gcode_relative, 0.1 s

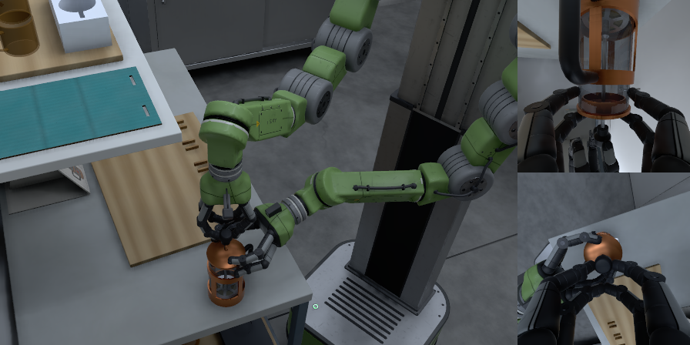R 590 -128 1040, 1 1 -100, 73 -68 0, 20, tips 18 -18 145, 18 18 146, -18 6 141, -18 -4 141. L 599 -113 981, 94 -27 -22, 28 96 0, 67, tips 19 41 147, 18 -42 147, -18 -31 146, -18 31 146. Base. Camera 1134 372 1901, -57 -44 -69, -65 76 4

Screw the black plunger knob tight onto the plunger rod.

T1 G91 G1 X0.4 Y-0.1 Z0.0 A0.0 B0.0 C0.0 S4.7
T2 G91 G1 X0.0 Y0.0 Z0.0 A0.0 B0.0 C0.0 S52.2
T2 M100 (thumb) 0.0 1.3 -0.1
T2 M100 (index) 0.0 -1.8 0.0
T2 M100 (middle) 0.0 -1.6 -0.1
T2 M100 (ring) 0.0 2.3 -0.1
